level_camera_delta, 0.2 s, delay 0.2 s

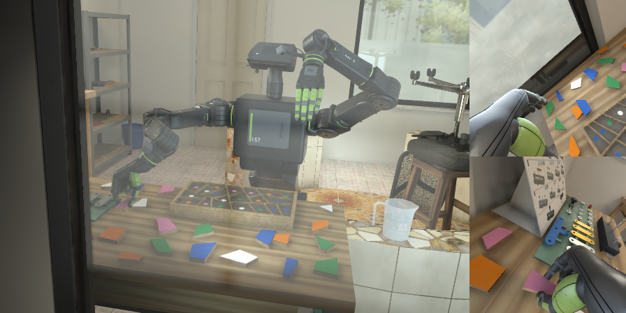R -302 507 1218, -4 97 -26, -99 0 15, 10, tips 15 29 124, 15 64 125, 6 44 66, -10 41 58, -21 39 53. L 204 224 1259, 0 100 0, 25 0 97, 96, tips 15 12 123, 21 -106 124, 4 -106 125, -13 -107 122, -28 -104 102. Base. Camera 559, 1 28 96, 100 -5 0

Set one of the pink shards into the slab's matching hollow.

R603472526500500500490t501511497i502490497m500500497r500500498l500501498 L500500500500500500500
